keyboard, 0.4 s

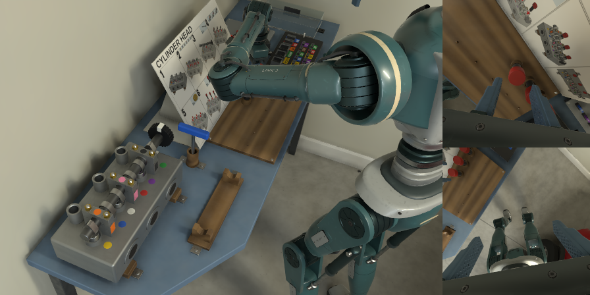R 442 526 1090, 0 100 0, 88 0 47, 110. L 151 821 1129, 0 100 0, -30 0 96, 44. Base. Camera 942, 5 72 69, 100 -7 0

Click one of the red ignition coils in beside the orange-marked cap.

L> a1 f10 w1
